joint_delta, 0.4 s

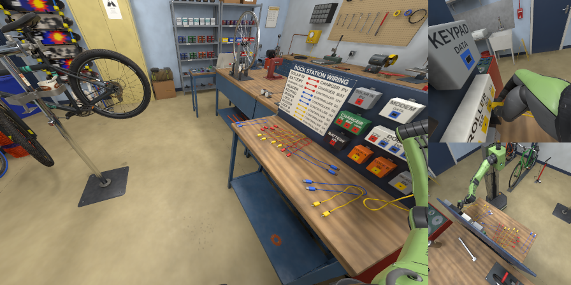R joints 35 68 55 -107 145, 300 -806 218, 11 -69 -72, -99 -5 -10, 1, tips 13 36 123, 16 57 124, 7 45 62, -10 43 56. Torso joints 716. Base. Head -8 39. Camera 134 -12 602, 76 -11 -63, -15 -99 0

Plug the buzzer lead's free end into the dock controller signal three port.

R541496466516512499t508536481i508464478m500500500r500500500 B500500500
